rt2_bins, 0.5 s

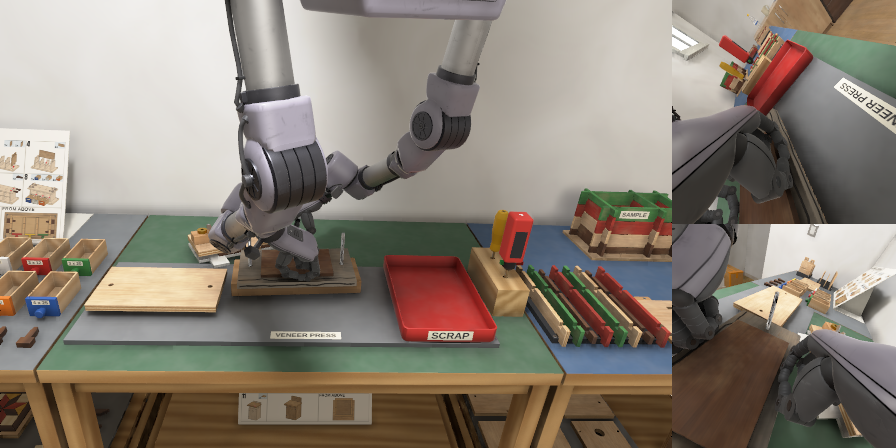R 327 -22 902, -25 12 -96, 44 90 0, 0, tips 15 40 108, 21 50 109, 5 43 68, -11 41 61, -27 39 55. L 207 32 904, 25 -12 -96, 44 90 0, 0, tips 15 -40 108, 21 -50 109, 5 -43 69, -11 -41 61, -27 -38 55. Base. Camera -563 463 1467, 75 -50 -44, -54 -84 5

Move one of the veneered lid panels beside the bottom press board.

0 120 131 127 128 127 128 254 128 128 128 128 128 128 128 128 128 128 128 128 128 128 128 135 124 127 128 128 128 255 128 128 128 128 130 127 128 127 126 128 127 126 128 127 126 128 128 128
